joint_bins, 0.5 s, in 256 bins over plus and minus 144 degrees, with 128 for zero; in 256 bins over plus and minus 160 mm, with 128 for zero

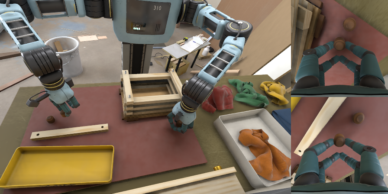R joints 96 75 -102 109 -90 83 -12, 437 -351 78, -1 1 -100, -70 -71 0, 20, tips 18 -18 131, 19 18 131, -19 6 127, -19 -6 127. L joints 93 19 -106 73 -83 76 82, 543 80 48, 0 0 -100, 87 49 0, 19, tips 19 18 130, 19 -17 131, -19 -6 127, -19 5 127. Torso joints 662. Base. Camera 790 -162 551, -62 20 -76, 17 98 12

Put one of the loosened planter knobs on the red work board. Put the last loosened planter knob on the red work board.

124 128 127 126 126 123 134 12 128 128 128 128 128 128 128 128 128 128 128 128 127 128 128 127 128 127 128 10 128 128 128 128 128 128 128 128 128 128 128 128 128 128 128 128
